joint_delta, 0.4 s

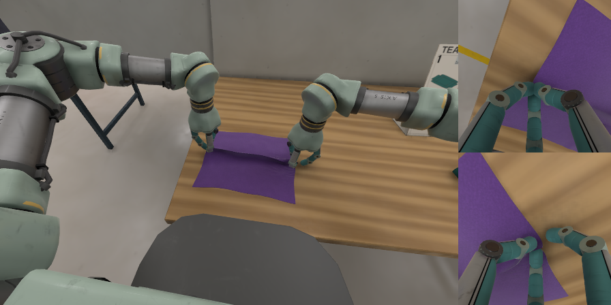R joints 95 33 -100 101 -118 98 9, 498 -146 814, 0 0 -100, -87 -49 0, 12, tips 0 -5 143, 22 12 146, -9 8 142. L joints 104 31 -108 101 -108 92 9, 497 142 843, 0 0 -100, 86 -51 0, 0, tips 0 5 147, 5 -4 148, -9 -6 147. Torso joints 244. Base. Head 9 49. Camera 103 12 1277, 65 10 -75, 15 -99 0

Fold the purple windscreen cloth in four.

R506500502499505504495488t500513493i500501501m508493495 L501501500501500500500524t500479487i473516478m526516480 B500500500 E501500
